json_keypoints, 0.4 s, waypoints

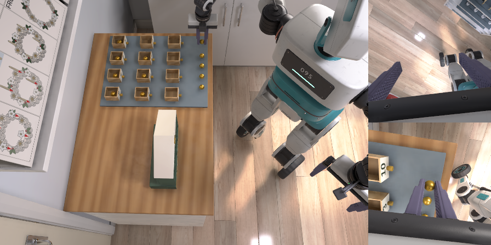R 160 -509 907, 0 0 -100, -74 67 -1, 21. L 376 315 1184, 0 0 -100, 0 -100 0, 128. Base. Camera 801 175 2126, -23 -31 -92, -76 65 -3
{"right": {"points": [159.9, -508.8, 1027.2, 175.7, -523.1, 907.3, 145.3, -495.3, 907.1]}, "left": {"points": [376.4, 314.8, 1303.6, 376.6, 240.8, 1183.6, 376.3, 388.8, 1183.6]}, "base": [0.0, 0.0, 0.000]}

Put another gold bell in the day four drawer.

{"right": {"points": [201.5, -550.8, 1053.6, 209.0, -557.8, 933.6, 194.1, -544.1, 933.6]}, "left": {"points": [376.4, 314.7, 1303.6, 376.6, 240.7, 1183.6, 376.4, 388.7, 1183.6]}}
